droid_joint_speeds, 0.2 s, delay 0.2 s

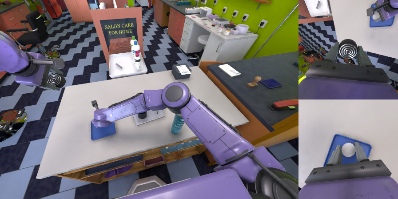R joints 94 -12 61 73 53 49 56, 525 203 44, 48 34 -81, 58 -81 0, 41. L joints 170 43 26 112 -48 -67 138, 536 275 361, 53 3 -85, -83 22 -51, 56. Torso joints 834. Base. Head -12 50. Camera 126 -16 650, 63 -13 -77, -21 -98 0

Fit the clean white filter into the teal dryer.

[0.48, 0.53, 0.08, 0.66, 0.22, 0.06, -0.08, 0.64, 0.00, 0.00, 0.00, 0.00, 0.00, 0.00, 0.00, 0.51, -0.001, 0.000, 0.000, 0.00, 0.00, 0.00]
